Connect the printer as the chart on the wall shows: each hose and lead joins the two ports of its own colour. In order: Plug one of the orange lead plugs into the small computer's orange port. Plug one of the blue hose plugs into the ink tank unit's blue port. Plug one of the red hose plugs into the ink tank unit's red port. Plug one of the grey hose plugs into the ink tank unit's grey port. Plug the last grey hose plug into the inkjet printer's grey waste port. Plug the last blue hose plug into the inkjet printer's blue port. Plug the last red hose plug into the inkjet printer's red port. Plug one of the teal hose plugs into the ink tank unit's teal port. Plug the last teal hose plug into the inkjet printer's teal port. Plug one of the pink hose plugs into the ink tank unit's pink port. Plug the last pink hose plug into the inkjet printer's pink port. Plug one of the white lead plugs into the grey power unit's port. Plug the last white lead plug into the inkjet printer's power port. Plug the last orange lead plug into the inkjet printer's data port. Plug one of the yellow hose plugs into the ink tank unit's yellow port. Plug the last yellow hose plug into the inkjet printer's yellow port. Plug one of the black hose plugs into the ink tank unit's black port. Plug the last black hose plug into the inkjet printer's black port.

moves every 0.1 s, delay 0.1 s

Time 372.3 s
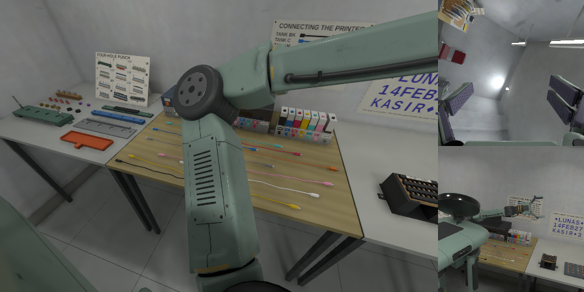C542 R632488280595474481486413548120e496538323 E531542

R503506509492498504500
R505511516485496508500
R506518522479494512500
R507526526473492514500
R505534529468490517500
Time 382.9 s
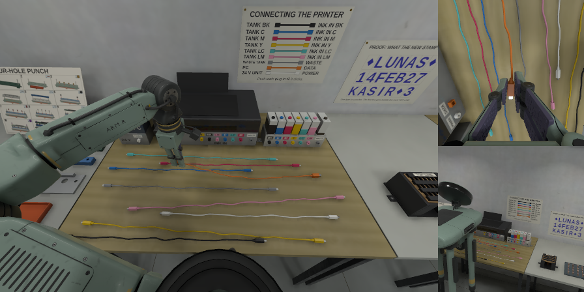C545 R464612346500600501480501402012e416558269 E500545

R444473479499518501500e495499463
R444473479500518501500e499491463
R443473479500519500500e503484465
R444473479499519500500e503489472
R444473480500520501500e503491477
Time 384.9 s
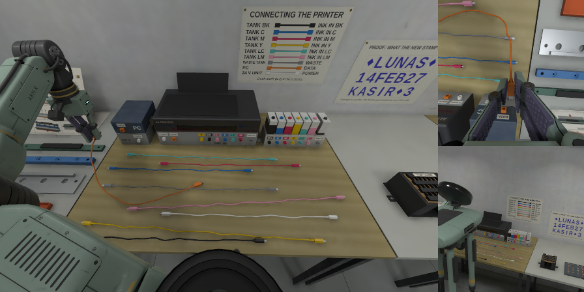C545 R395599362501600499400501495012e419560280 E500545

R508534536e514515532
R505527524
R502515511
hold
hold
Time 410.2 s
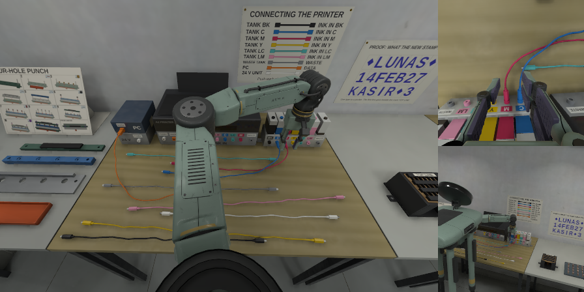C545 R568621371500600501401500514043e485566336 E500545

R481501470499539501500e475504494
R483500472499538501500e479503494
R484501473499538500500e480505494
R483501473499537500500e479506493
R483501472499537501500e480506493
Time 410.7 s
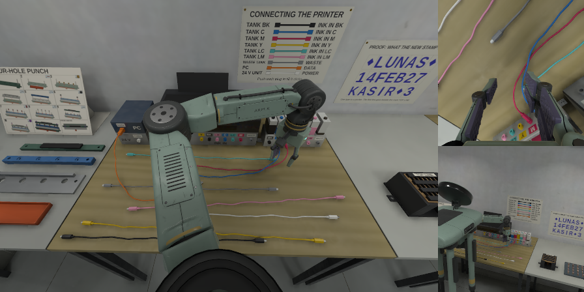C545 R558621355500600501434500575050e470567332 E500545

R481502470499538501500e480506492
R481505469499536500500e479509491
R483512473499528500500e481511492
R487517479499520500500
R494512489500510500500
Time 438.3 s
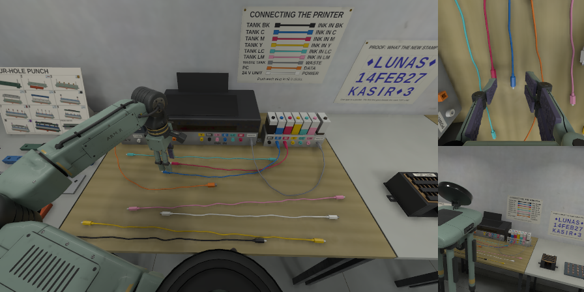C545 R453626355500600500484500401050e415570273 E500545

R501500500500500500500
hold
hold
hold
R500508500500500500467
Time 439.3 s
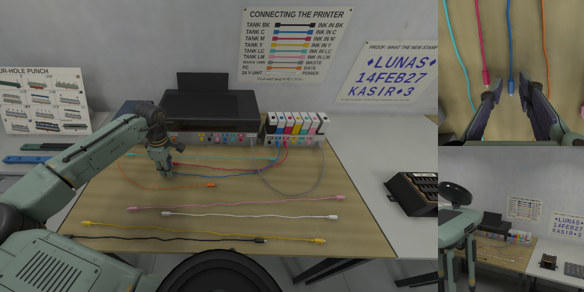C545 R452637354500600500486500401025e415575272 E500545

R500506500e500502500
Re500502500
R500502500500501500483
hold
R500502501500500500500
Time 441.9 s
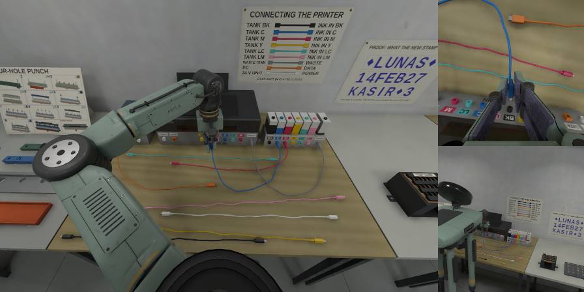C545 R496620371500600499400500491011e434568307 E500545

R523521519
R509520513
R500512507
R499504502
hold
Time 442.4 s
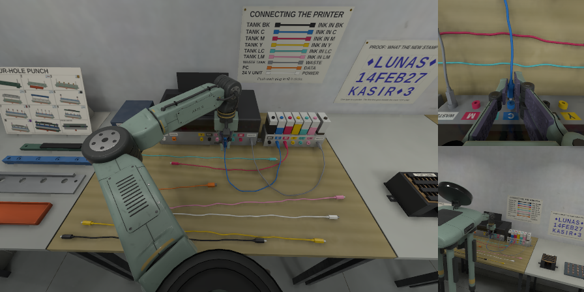C545 R507629380500600500400500502011e443573317 E500545

hold
R500500502500499500500
R500500504500498500500
R500500505
R500500505
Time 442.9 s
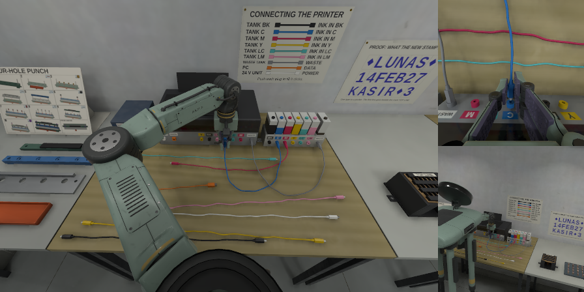C545 R507629381500600500400500500011e444573317 E500545

R500500506
R500500508
R500500509
R500500510
hold
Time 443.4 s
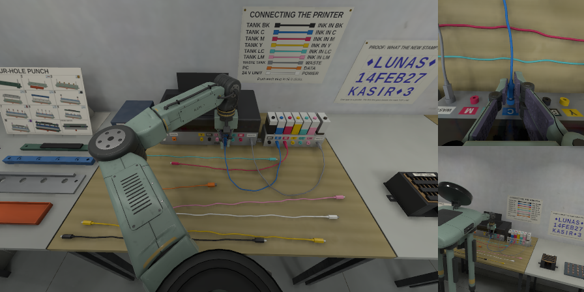C545 R507629383500600498400500500011e446574319 E500545

hold
R500500501e498495498
R500500499
R500500498
hold
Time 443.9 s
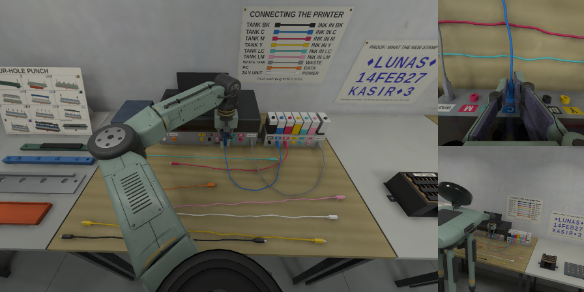C545 R507629384500600500400500500011e445573318 E500545

hold
R500499499
R500500500500500500511
hold
hold
hold
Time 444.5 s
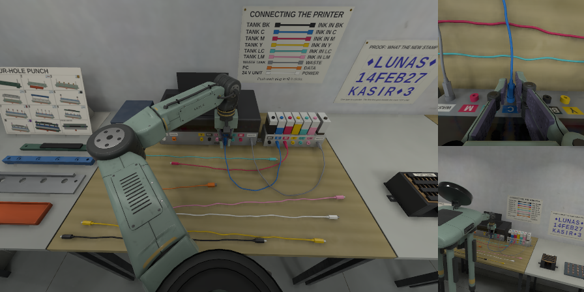C545 R508629384500600501400500500018e445573318 E500545

hold
hold
R500489500
R497479499500500500528
R486475490500498500500
R474479481499494500500
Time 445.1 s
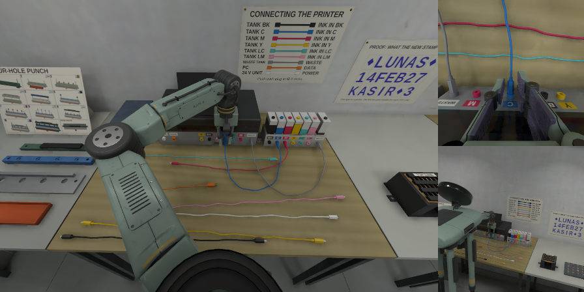C545 R507624384500600501400500500022e445571318 E500545

R464489480499483500500e474493475
R460498484500471500500e474496473
R462502487500466500500e477497474
R467503490499466500500e483498479
R468502491499465500500e484499479
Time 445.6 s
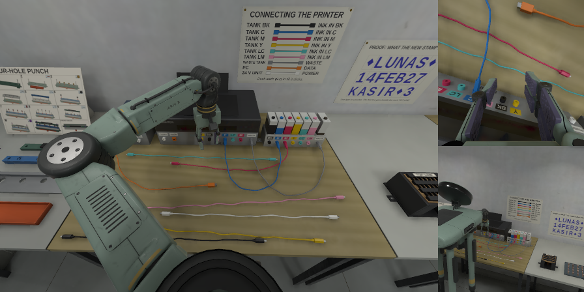C545 R491619375500600501405500468050e432568305 E500545

R469502491500466500500e485499479
R469503490500465500500e487497480
R469503490499466500500e488497480
R467504490499466500500e487498477
R465507490500467500500
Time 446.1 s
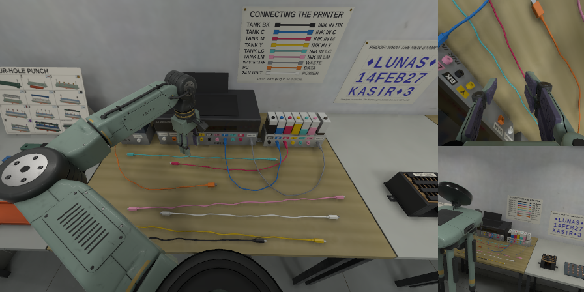C545 R472621369500600500449500414050e424567293 E500545

R471514491500475500500
R479518493500484500500
R489513497500491500500
R497504499
hold
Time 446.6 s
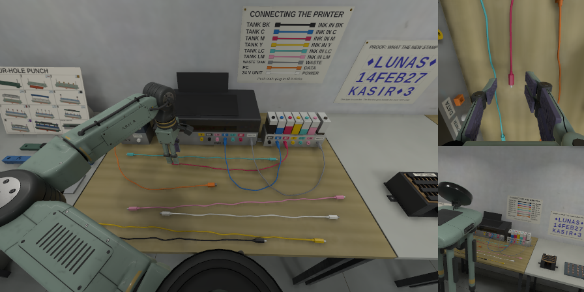C545 R459627365501600500489500401050e419570284 E500545

hold
R500509500500500501467
R501518500
R501522500
R501521500e499507499
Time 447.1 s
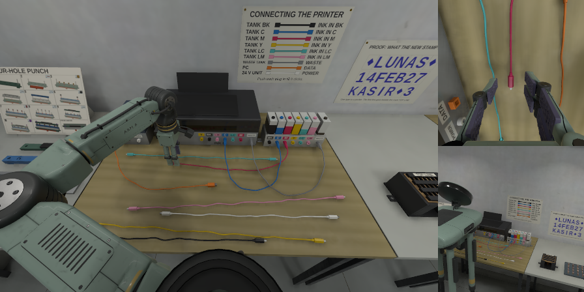C545 R459631365500600500489500401046e419572284 E500545

R500517499
R500512500
R500506500
R500502500
R500502500500500500483
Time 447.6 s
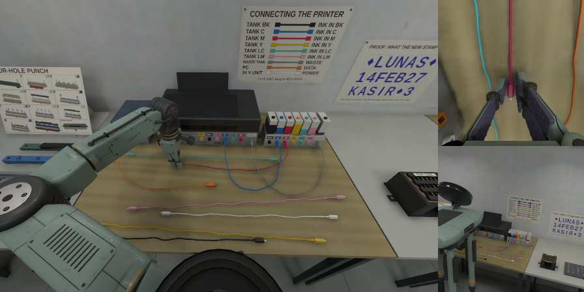C545 R459638365500600500489500401017e419575284 E500545

hold
hold
hold
hold
hold
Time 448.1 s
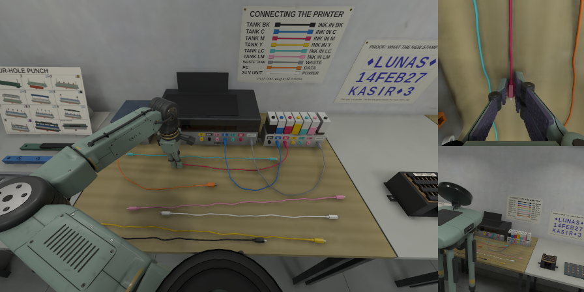C545 R459639365500600500489500401012e419575284 E500545

hold
hold
hold
hold
R501485501500503500500
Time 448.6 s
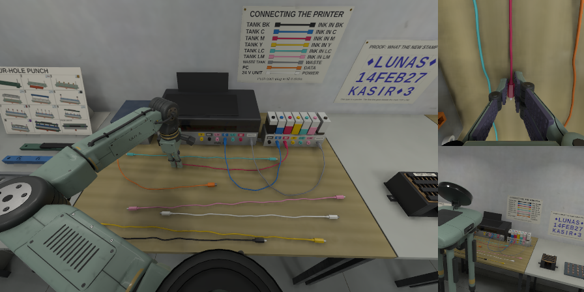C545 R459639365500600500489500401011e419575284 E500545

R505469501500507500500
R520460503500518500500
R535463505500529500500e512481520
R545475507499535500500e515487526
R549488507499537500500e517495529
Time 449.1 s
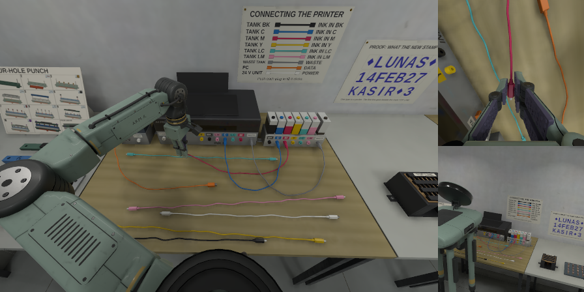C545 R470622367500600501457500410011e421568288 E500545

R548497507500537500500e519500530
R547498507500537499500e519500527
R549498506500537499500
R550497507500537500500
R554497508501537500500
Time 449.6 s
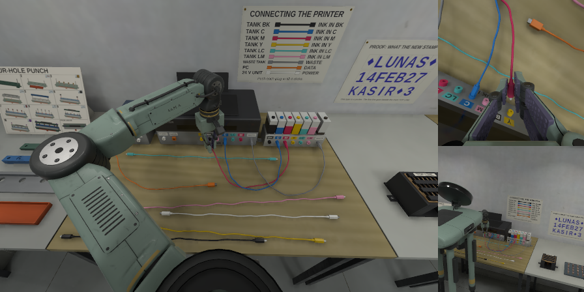C545 R496620371500600500409500459011e432567304 E500545

R556500510500533499500e534502533
R553509513500522499500e536502531
R546518517501511500500
R526521515501504500500
R509519512
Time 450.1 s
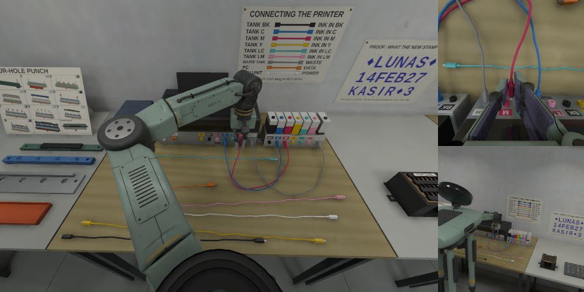C545 R523625378500600500400500502011e451569322 E500545

R500512507
hold
hold
hold
R500500502500498500500
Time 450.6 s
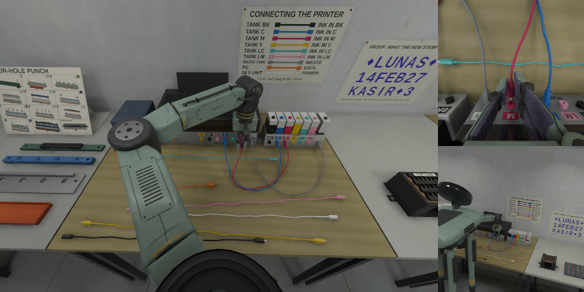C545 R524629380500600500400500502011e453573324 E500545

R500500503500497500500
R500500505
R500500506
R501500506
R500499508
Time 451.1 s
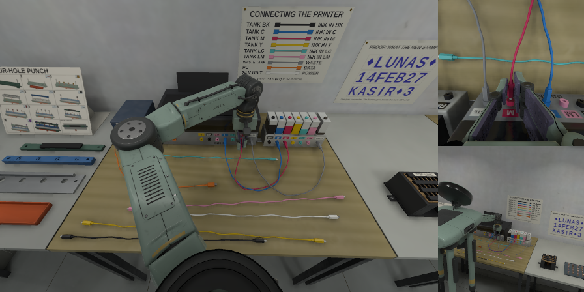C545 R524629382500600500400500499011e455573325 E500545

R500500509
R500500510
hold
hold
R499500502
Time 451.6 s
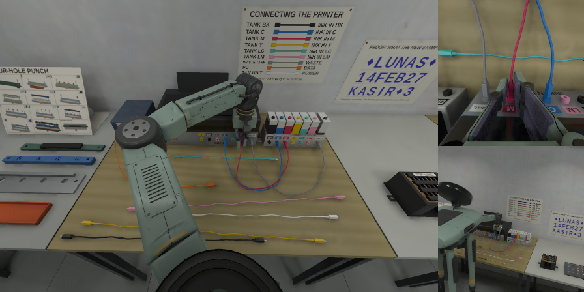C545 R525629384500600499400500499011e456573326 E500545

R499500499
hold
R499499499
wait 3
R499499500500500500511
hold
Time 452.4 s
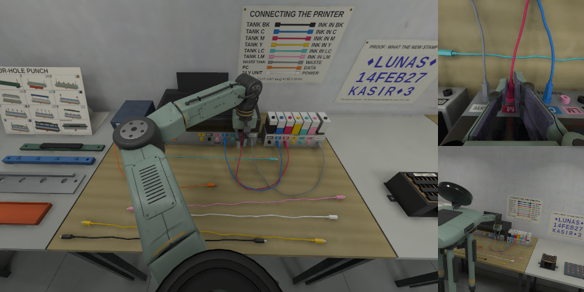C545 R524629384500600500400500500011e455573325 E500545

hold
R500500500
hold
hold
R500490500e501492500
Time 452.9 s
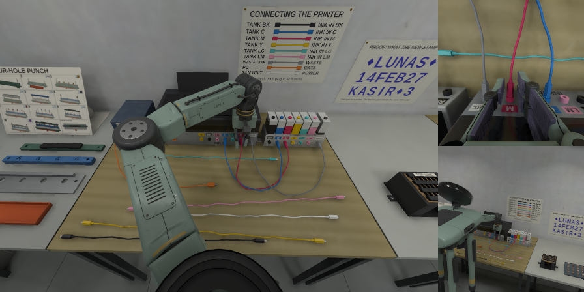C545 R524629384500600500400500500022e455573325 E500545

R502479499500500500514e502486500
R513476490500503500500e506485502
R524480482500509500500
R527488484500521500500
R525495490500532500500
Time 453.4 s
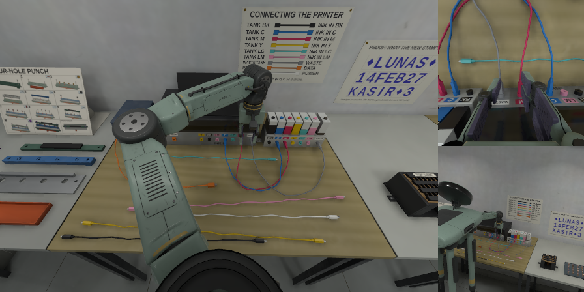C545 R529620380500600500400500506036e457568326 E500545

R521500493500537500500e513502507
R519501494500537500500e512501506
R517501495500536500500e512502506
R516502496500537500500e512503506
R516503496500538500500e511502505
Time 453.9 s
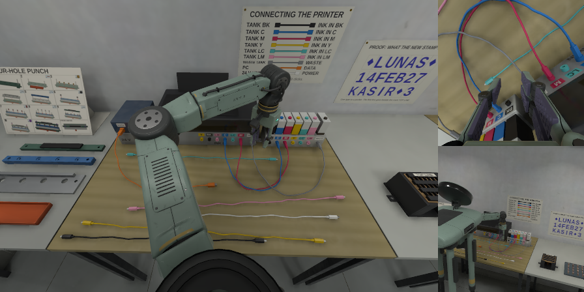C545 R542619375500600500429500570036e464569329 E500545

R518503495500538500500
R519504495500537500500
R519507495500535500500
R516512495500529500500
R512515496500520500500e507507503
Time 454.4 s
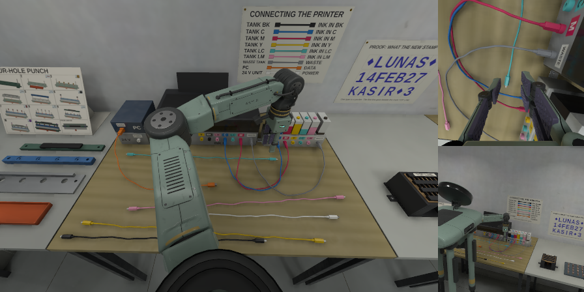C545 R552622373500600500490500599036e471571332 E500545

R506510498500511500500e503501501
R502503500e500501500
Re500500500
R500500500
hold
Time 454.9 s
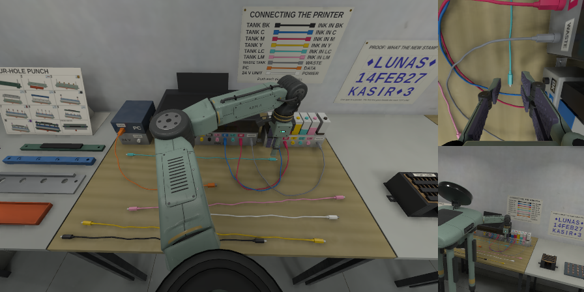C545 R554625372500600500504500600036e473573333 E500545

R500503500500500500481
R501517500
R501531499
R501532499500501500500
R500525499
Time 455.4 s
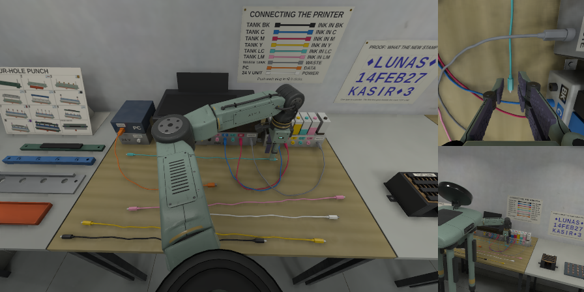C545 R554634372500600500504500600021e473577333 E500545

R500513499
R500504500
hold
R500502500500500500491
R500502500500500500491
R500502501500500500492
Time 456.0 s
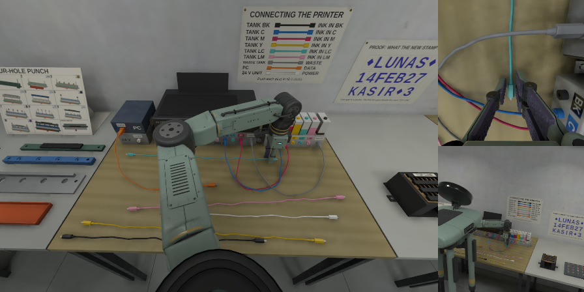C545 R554639372500600500505500600016e473581333 E500545

R500501501500500500487e500497500
Re500496500
hold
hold
hold
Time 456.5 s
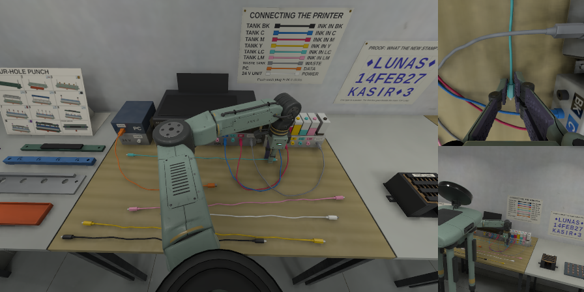C545 R554640372500600500505500600011e473581333 E500545

hold
hold
R501486500500495500500
R503472500500489500500
R508467501500479500500
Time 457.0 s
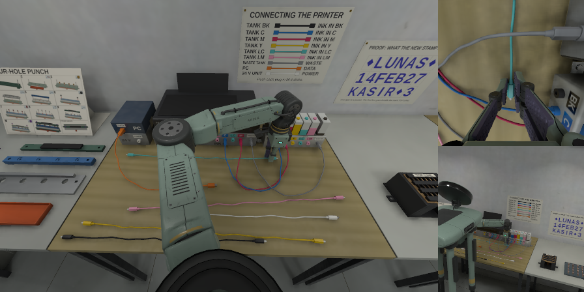C545 R555635372500600500500500600011e473580333 E500545

R513472501500468500500e515483504
R518479501500462500500e517485504
R521486501500462500500e519490504
R522491501500462500500e520493504
R523495501500462500500e522494504
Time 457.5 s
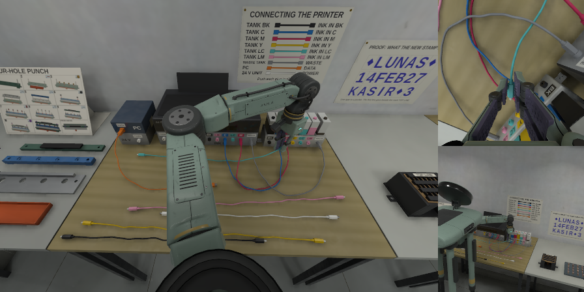C545 R563623372500600500442500581011e480572335 E500545

R524498501500462499500e523495504
R524500501500463499500e521498503
R526501502500463500500e526498503
R530503503500464500500e529498502
R536511507501473500500
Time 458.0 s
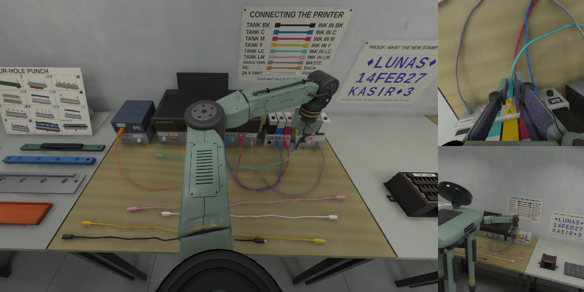C545 R577622373500600499403500523011e493569337 E500545

R537518512501484500500
R525522513
R510521511501498499500
R501512507
hold
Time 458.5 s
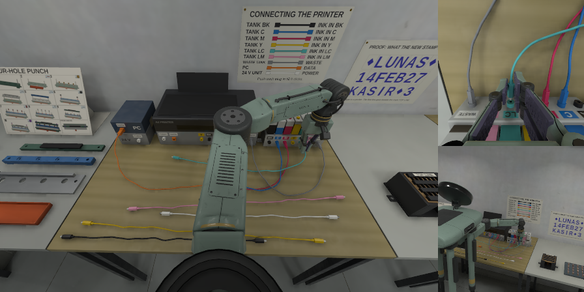C545 R590632379500600500400500501011e510574337 E500545

hold
hold
R501500502500499500500
R501500503500497500500
R501500504
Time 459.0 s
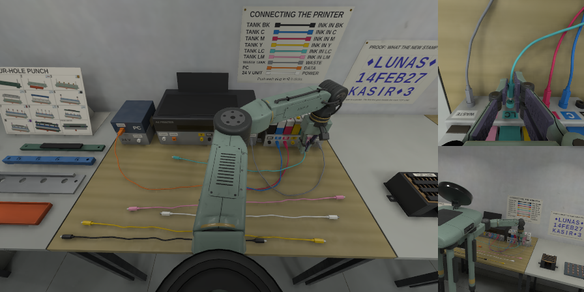C545 R590632380500600500400500500011e510575337 E500545

R500500506
R500500507
R500500508
R500500509
R500500510
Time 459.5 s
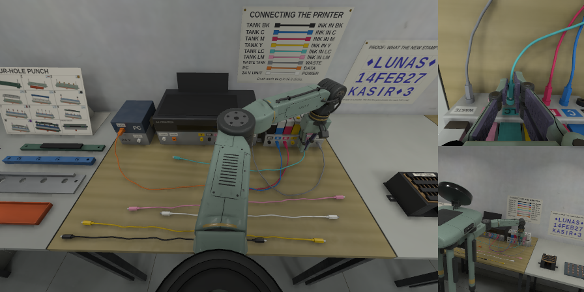C545 R590632382500600499400500499011e512575338 E500545

R500500509
hold
R500500502
R500500500
R500500499
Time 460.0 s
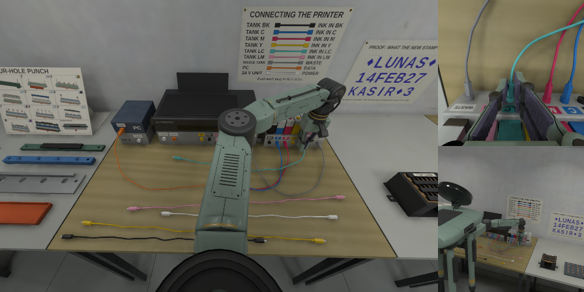C545 R590632383500600500400500499011e513575337 E500545

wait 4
R500499499
hold
hold
hold
R500499500499500500511
Re503495500
hold
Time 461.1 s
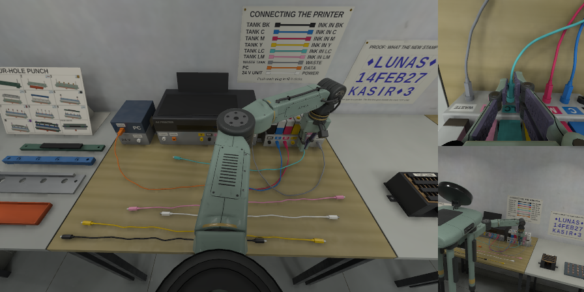C545 R590632383500600500400500499013e512575337 E500545

hold
hold
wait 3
R500501501
hold
hold
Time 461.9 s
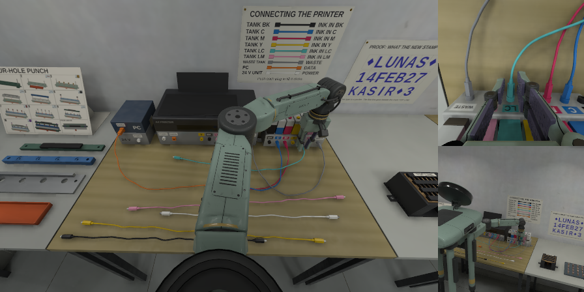C545 R590632383500600500400500499022e512574337 E500545

hold
R500489499
R497479498501500500528
R482474493501499500500
R465477488500497500500
R448486490499492500500e445490499
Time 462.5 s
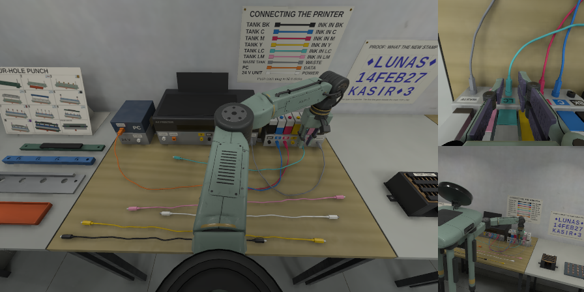C545 R587625381500600501400500498029e508570337 E500545

R437495493499487500500
R434500496499483500500
R434501497499481500500e441500487
R434501497499479501500e445497483
R433501497499477501500e446499479
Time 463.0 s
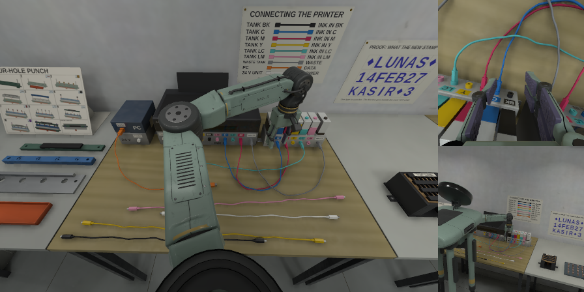C545 R555621378501600501404501474050e476568333 E500545

R434501497499476500500e449500476
R433501497499476500500e450500472
R432500497499475500500e454499470
R435500497499475500500e460500470
R434501497499475501500e462501468
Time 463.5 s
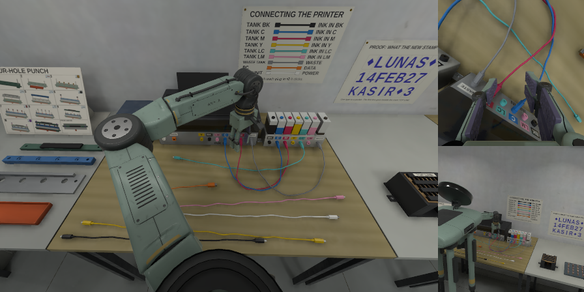C545 R519621376501600501425501434050e448568319 E500545

R433501497499476501500e466499467
R433500497499478500500e468500465
R434500497500480500500e472500466
R436501497500482501500e477500469
R437504497499484501500e481502472
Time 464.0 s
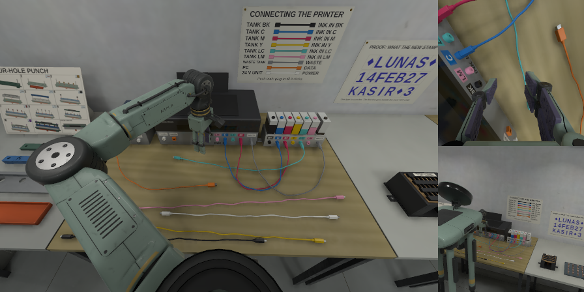C545 R483622374501600500459501409050e429568301 E500545

R451512498499489500500
R468518499500493501500
R484514499
hold
R500499500500500500500
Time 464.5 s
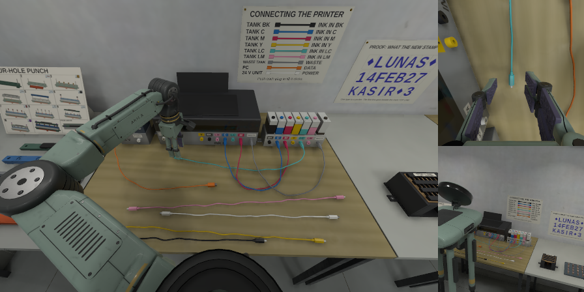C545 R460627373500600500477500403050e422572290 E500545

hold
R500502500500500500467
R501509499
R501517499
R501522499
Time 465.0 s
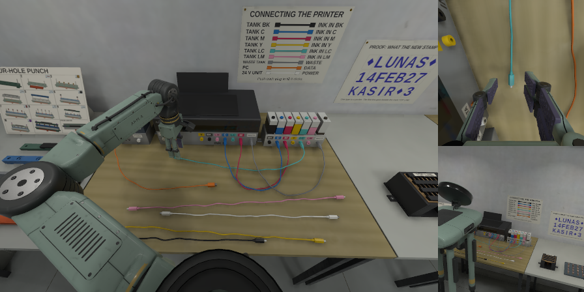C545 R460629373500600500477500403045e422573290 E500545

R501522500e499509499
R501517500e499505500
R500512500
R500507500
hold
